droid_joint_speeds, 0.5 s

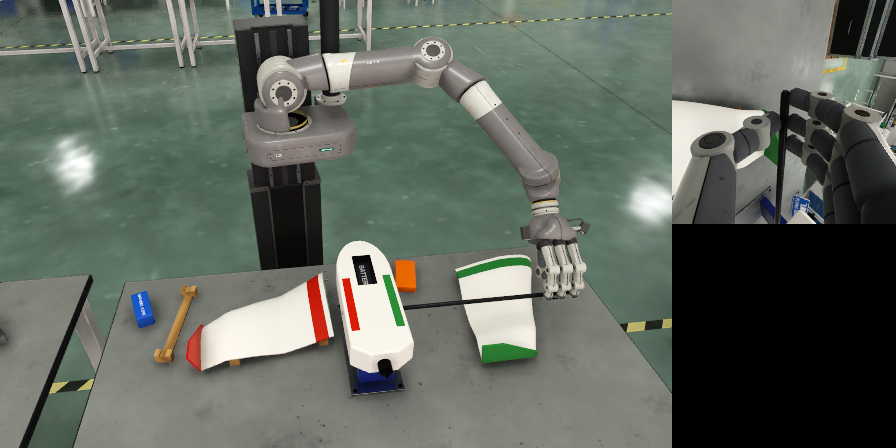R joints -87 81 -54 72 10 33 60, 607 538 159, 70 -8 -71, 70 -8 71, 4, tips 0 -15 175, 30 13 178, 0 12 178, -30 12 178. Torso joints 894. Base. Camera 1331 -142 981, -79 17 -59, 23 97 -2

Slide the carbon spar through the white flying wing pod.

[-0.02, -0.04, 0.01, 0.10, 0.02, -0.08, 0.00, 1.00, 0.000, 0.000, 0.000, 0.000, 0.000, 0.000, 0.000, 0.000, 0.000, 0.000, 0.000, 0.000, 0.000, 0.000, 0.000, 0.000]
